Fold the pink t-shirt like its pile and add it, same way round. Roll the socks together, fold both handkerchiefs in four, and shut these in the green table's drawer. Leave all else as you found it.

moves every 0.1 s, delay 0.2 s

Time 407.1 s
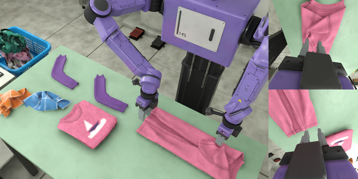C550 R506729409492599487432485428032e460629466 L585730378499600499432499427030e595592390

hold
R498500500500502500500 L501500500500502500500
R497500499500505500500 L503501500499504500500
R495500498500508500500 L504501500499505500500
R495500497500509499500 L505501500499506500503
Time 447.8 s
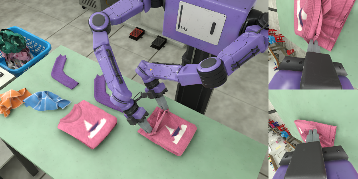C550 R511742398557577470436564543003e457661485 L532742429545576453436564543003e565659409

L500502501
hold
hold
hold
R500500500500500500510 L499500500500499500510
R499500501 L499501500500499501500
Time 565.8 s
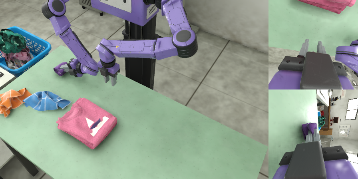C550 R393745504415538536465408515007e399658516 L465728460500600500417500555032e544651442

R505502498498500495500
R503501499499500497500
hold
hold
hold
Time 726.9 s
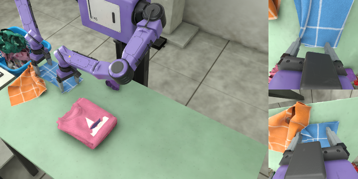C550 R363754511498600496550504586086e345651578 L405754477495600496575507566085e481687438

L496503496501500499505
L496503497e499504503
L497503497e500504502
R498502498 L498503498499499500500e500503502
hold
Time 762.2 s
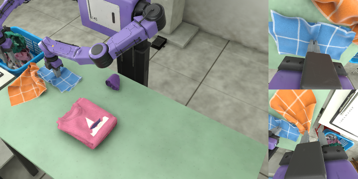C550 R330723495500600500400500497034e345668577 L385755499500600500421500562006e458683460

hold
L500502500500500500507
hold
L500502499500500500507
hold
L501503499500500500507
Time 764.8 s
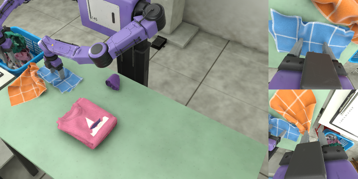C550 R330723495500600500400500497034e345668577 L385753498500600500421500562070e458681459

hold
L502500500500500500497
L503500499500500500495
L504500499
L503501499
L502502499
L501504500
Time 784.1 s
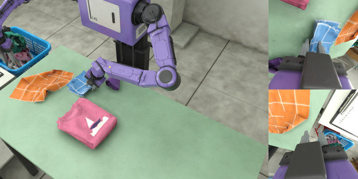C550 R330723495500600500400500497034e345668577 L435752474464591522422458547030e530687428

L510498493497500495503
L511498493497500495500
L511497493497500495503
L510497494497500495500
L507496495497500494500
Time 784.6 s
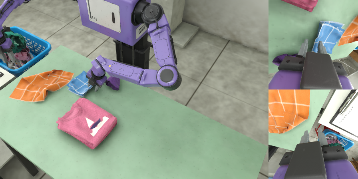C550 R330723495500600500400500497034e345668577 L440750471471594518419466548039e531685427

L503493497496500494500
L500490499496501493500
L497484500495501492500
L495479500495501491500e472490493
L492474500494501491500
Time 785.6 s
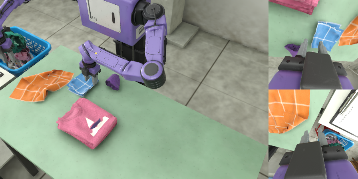C550 R330723495500600500400500497034e345668577 L437734470494600503416493553039e511673422

L495485500498501496500
L498493500
hold
hold
hold
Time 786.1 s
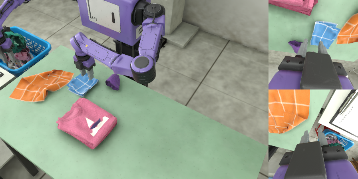C550 R330723495500600500400500497034e345668577 L435728470500600500416500555039e504667422

R501500499 B500500499
R501500497 L499500500 B500500496
R502500495500499500500 L498500501 B500500492
R502500494 L496500502500501500500 B500500487
R502500492500498500500 L495500503500502500500 B500500483
R503500490500498500500 L495500504 B500500481
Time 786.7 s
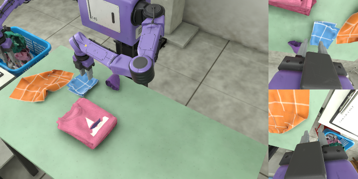C550 R329723496500600500400500498034e346669578 L433728471500600500418500557039e500667422

R504500486500497500500 L496500504500502500500 B500500480
R506500483500496501500 L497500503 B500500479
R507499480500496501500 B500500479
R507499479500496500500e498508481 B500500480
R506500479500496500500e498508480 B500500482
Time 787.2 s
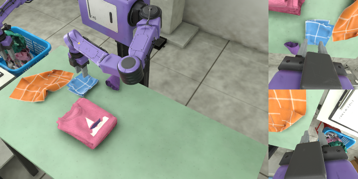C550 R328723501500600500400500501034e347671582 L426728476500600500424500565039e489667421

R506500480500496500500e499509481 L502500499 B500500486
R506500481 L503500497500499500500 B500500490
R506500483500497500500 L504500496 B500500494
R505500486500497500500 L505500496500498500500
R504499488 L505499497500498500500e506502498
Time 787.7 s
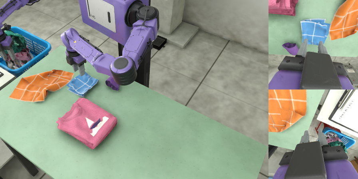C550 R328723499500600500400500500034e349674580 L424728478500600500426500568039e485667420

R502499491499498500500 L504500497
R502500494 L503500498500499500500
hold
hold
hold
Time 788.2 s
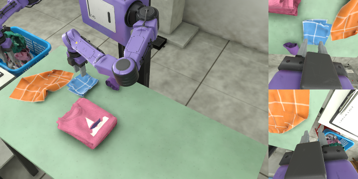C550 R329723495500600500400500497034e348675577 L425728477500600500425500566039e487668419

R501501497500498500500 L497501498500503500500
R501503495500496500500 L493502496500506500500
R502505491500495500500 L489503493500509500500
R502506490500494500500 L486504492500512500500
R503507488500492500500 L484504491500514500500
R503507487500491500500 L483505490500516500500e495511504
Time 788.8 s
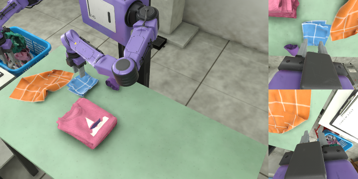C550 R330724493500600500400500493034e348676574 L423729475500600500430500572039e486668420

R503508486500490500500 L482505489500517500500
R503509485500490500500 L480506488500518501497
R504510484500489501500 L479506487500519501500
R504510483500489501500 L477506487500520501500e490510507
R504510483500488500500 L477506486500521500500e489511508
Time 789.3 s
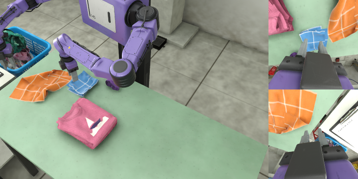C550 R331728487501600500402501478034e349678568 L414731471500600501451500587036e482672422

R504510483499488500500 L477507487500522500500e489511508
R504510483499488500500 L476506486499522501500e489509508
R504510483500488501500 L477507486499522501500e488509509
R504509482500488500500 L477506486499522501500e489508509
R504509482500488500500e507509482 L477506486500521501500e488508509
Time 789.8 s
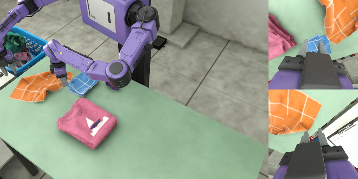C550 R333732479500600500408500460034e351681560 L404734464500600500483500598036e477677426

R504509483499489500500 L478506487500520501500e488506509
R504510484500490501500 L478506487500519500500e488506510
R503509485500490501500 L480505489500518500500e488506510
R503508486500491500500 L481505489500517501497
R503507488499491500500 L483505490500515501497
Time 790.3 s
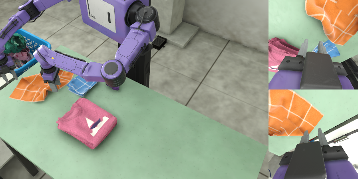C550 R335737471500600500417500445034e353684552 L393737458501600500515500599036e472680430

R502506489499492500500 L484504491499513501500
R502505490500493501500 L487503493499511500500
R502504492500495500500 L489502494499509501500
R502502495 L494502496500506501500
hold
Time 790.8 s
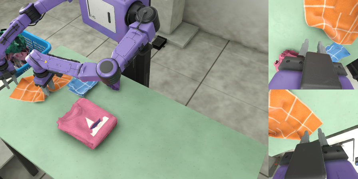C550 R335740466500600500424500435034e355685547 L386739454501600500536500593033e467680434

R500500499 L500500499
R500500500 L500499500
hold
hold
hold
R500502500500496500500
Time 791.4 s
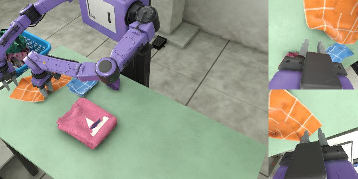C550 R336740465500600500425500433034e356685547 L385739454500600500539500592033e467681434

R499505500500492500500
R498508501500488500500
R498509501500485500500
R498511501500483500500e504506500
R497512501500481500500e504507499
R497512501500480500500e504507500
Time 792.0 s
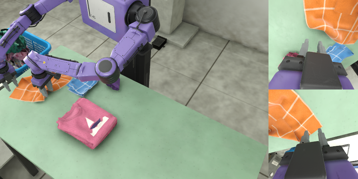C550 R335743465500600500437500423034e356686546 L385739454500600500539500592033e467681434

R497512501500480501500e503505500
R497511501499481501500e502505500
R498511501499483500500
R498509501500486500500
R498507501500489500500
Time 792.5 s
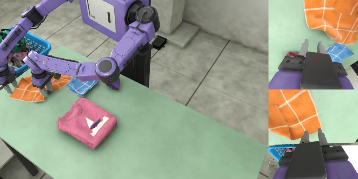C550 R334749466500600500463500407034e358689546 L385739454500600500539500592033e467681434

R499504500500493500500
R500502500
R500500500500499500500
hold
hold
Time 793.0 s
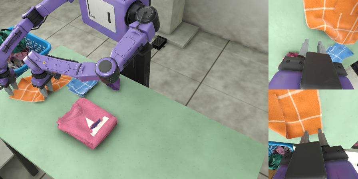C550 R333751466500600500476500403034e358689546 L385739454500600500539500592033e467681434

R500503499
R500506499
R500509499
R500510500
R500509500
R500506499
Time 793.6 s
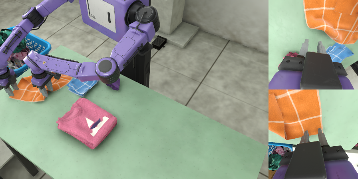C550 R333753466500600500476500403034e358690545 L385739454500600500539500592033e467681434

R500503500
hold
hold
hold
R500502500500500500495
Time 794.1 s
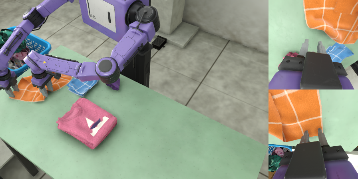C550 R333755466500600500476500403034e359690545 L385739454500600500539500592033e467681434

R500502501
hold
hold
R500502501500500500495
R501502502
R501502504500500500495
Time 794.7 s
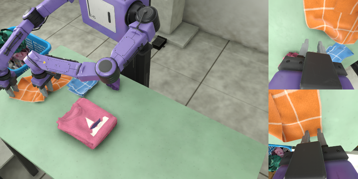C550 R333755466500600500476500403024e359690545 L385739454500600500539500592033e467681434

R501502505
R501502505500500500495
R501502505
R501502505501500499496e501503504
R501502505e502504504
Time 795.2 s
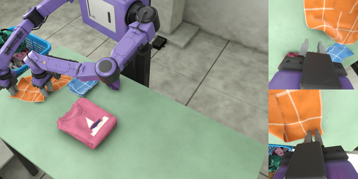C550 R333755467499600499476499403014e358690547 L385739454500600500539500592033e467681434

R501502505500500500497
R501502505500500500500
R501502504
hold
hold
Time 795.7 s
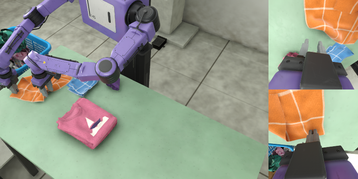C550 R334755469500600499476499403005e358691549 L385739454500600500539500592033e467680434

hold
R501502501500500500495
hold
hold
R500502501
hold
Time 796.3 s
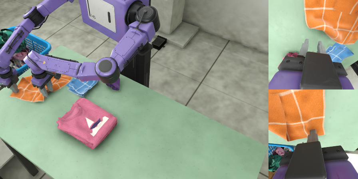C550 R334755469500600499476499403000e358691549 L385739454500600500539500592033e467680434

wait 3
R500499501
R500495501
R500492501
R500491501500500500511
R500494500
R500497499501500500523
hold
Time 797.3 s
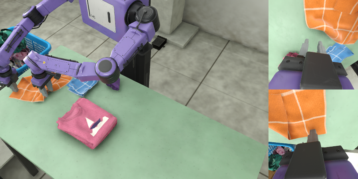C550 R334753469500600500476499403011e357690550 L385739454500600500539500592033e467680434

R500500498501499499512
hold
R499500499500499500511
R499500499
hold
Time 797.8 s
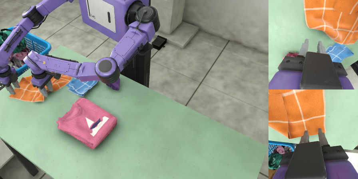C550 R334752469501600501477501403046e357690549 L385739454500600500539500592033e467680434

R500502499
R500504500
R501507500
R501508500
R500507500
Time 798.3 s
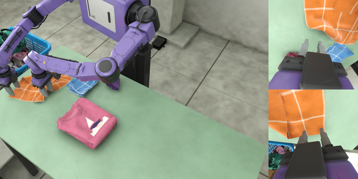C550 R333753469500600501477501403046e357690548 L385739454500600500539500592033e467680434

R500505500
R500503500
hold
hold
R500503502501500500494
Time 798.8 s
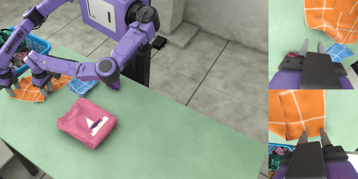C550 R334755468500600500477500403046e358690548 L385739454499600500539500592033e467680434

R500503503501500500490
R501503504
R501503505501500499494
R501503505
R500503506501500500495
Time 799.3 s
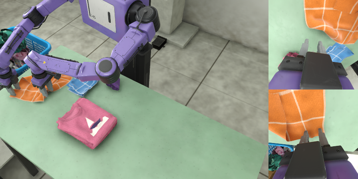C550 R334755469500600500477500403030e357690549 L385739454500600500539500592033e467680434

R500503506e501505505
R501503506501500500494
R501503506
R501503506500500500495
R501503506
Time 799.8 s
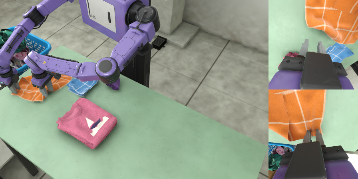C550 R334755471500600500477500403020e357691551 L385739454500600500539500592033e467681434

R501503506501500500495
R500503505
R500503504501500499497
R500503504
R500503504500500500504
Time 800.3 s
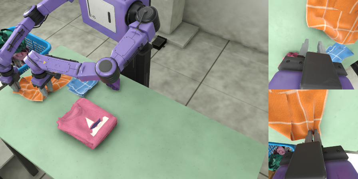C550 R335755473500600500477500403004e357692553 L385739454500600500539500592033e467681434

hold
R500503502501500500497
hold
hold
hold
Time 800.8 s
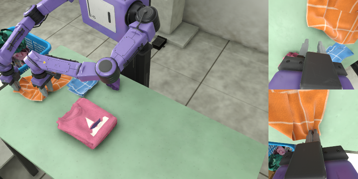C550 R335755474500600500477500403002e357691554 L385739454500600500539500592033e467681434

hold
R500503502500500500490
hold
hold
hold
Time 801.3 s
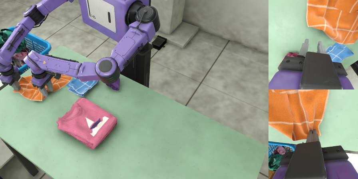C550 R335755474500600500477500403002e356691554 L385739454500600500539500592033e467681434

R500498502
R501493503500502500500 L500500500500501500503
R501486503500503500500
R502480504500504500500 L500499501
R503476504500504500500e496494508 L500499501500501500500
R504475506500505500500 L501499501e501503501
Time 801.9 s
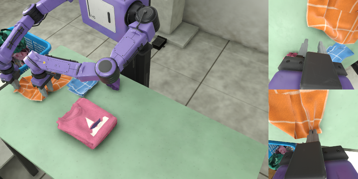C550 R335751475500600500474500403002e355690556 L385739454500600500540500592036e467681434

R505475507500505499500 L501499501500502500500
R505475509500506499500 L501499501500502500503
R505473511500506500500
R506472514500506500500 L501500501500501500500
R508471515500506500500e494489515 L501500501500501500500
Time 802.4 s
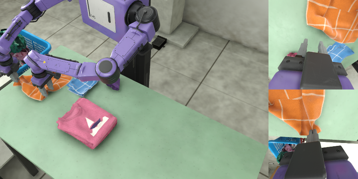C550 R337739478500600499466499406002e352686561 L385738454500600500542500591039e467681434

R508472516501506499500 L501499501500502500500
R509473516501506499500
R509475516501505499500 L501499501500502500503
R511476517500505500500
R512476518500505500500 L501499501500502500500
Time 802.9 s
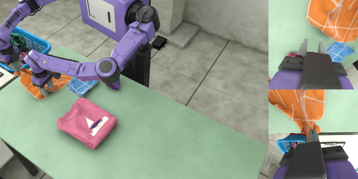C550 R341727485500600500458500409002e350680569 L386738455500600500544500590043e467681434

R514476519500505500500e497488517
R515477519501505499500e498490516 L501499501
R515479518501504499500 L500499501500501500500
R513481517501504499500 L500499501500501500504
R512484516500503500500
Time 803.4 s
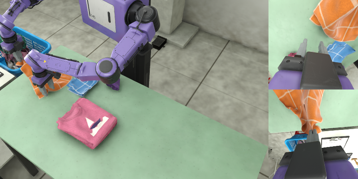C550 R347716493500600499451499413002e348674577 L386738455500600500546500589042e468681434

R510487513500503500500 L501500500500501500500
R507492508 L501500500
hold
hold
hold
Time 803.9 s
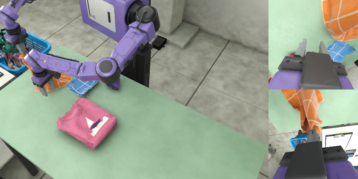C550 R351711498500600500448499414002e348671581 L386738455500600500547500588046e468681434

hold
hold
hold
hold
hold
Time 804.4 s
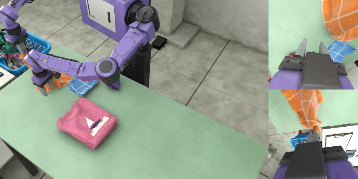C550 R351711498500600500448500414002e348671581 L386738455500600500547500588046e468681434

hold
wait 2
R498504499
R496508499
R493513498500499500500
R491516498
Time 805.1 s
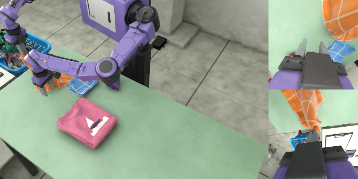C550 R350713498500600500448500414002e348671581 L386738455500600500547500588046e468681434

R489519497500499500500 L499500501500502500500
R488520497500499500500 L498500502500504500500
R488521497500498500500e503513497 L496500503500507500500
R487522496 L495500504500510500500
R488522496 L493501505500513500500e493503507
